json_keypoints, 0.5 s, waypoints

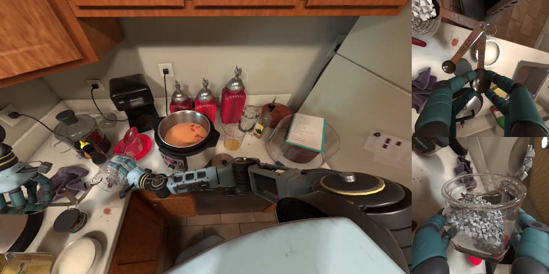R 518 184 131, 70 68 -24, 38 -7 92, 104, tips 18 -59 132, 19 61 131, -19 58 132, -19 -57 131. L 429 363 256, -35 13 -93, -92 16 36, 13, tips 19 14 130, 19 -15 131, -19 -16 131, -19 15 131. Base. Head -25 49. Camera 127 -30 675, 59 -28 -76, -42 -91 0
{"right": {"points": [433.9, 102.5, 159.4, 494.0, 188.2, 74.0, 541.4, 179.1, 188.3], "thumb": [18.4, -59.2, 132.0], "index": [18.6, 61.1, 131.1], "middle": [-18.6, 58.2, 131.7], "ring": [-18.6, -56.5, 130.9]}, "left": {"points": [470.4, 347.8, 367.6, 413.7, 365.7, 262.1, 443.8, 360.4, 250.1], "thumb": [19.3, 14.4, 130.4], "index": [18.6, -14.6, 131.0], "middle": [-18.6, -16.0, 131.3], "ring": [-18.6, 15.4, 130.8]}, "base": [0.0, 0.0, 0.000], "head": [-0.433, 0.859]}

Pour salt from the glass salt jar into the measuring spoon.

{"right": {"points": [439.3, 110.1, 157.0, 484.7, 205.6, 78.0, 538.7, 195.4, 172.5], "thumb": [18.4, -33.1, 135.9], "index": [18.6, 8.7, 127.7], "middle": [-18.6, 8.8, 127.6], "ring": [-18.6, -8.3, 127.0]}, "left": {"points": [470.3, 353.6, 364.0, 418.6, 366.5, 256.0, 436.9, 363.1, 248.7], "thumb": [18.3, 3.4, 125.7], "index": [18.6, 3.4, 123.1], "middle": [-18.6, 3.0, 123.3], "ring": [-18.6, -2.6, 122.9]}}
